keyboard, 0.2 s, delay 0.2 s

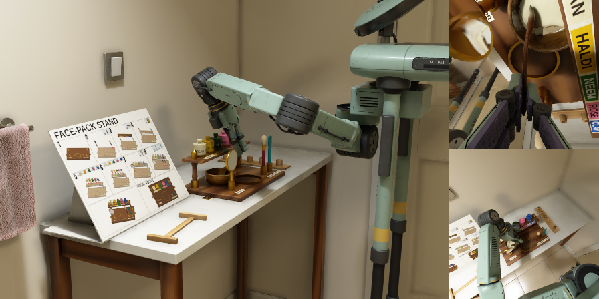R 48 396 1778, 43 89 14, -57 15 81, 4. Base. Camera 1324, 0 22 98, 100 0 0

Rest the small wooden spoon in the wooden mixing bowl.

> a5 f2 w3 i2 e2 j3 x3
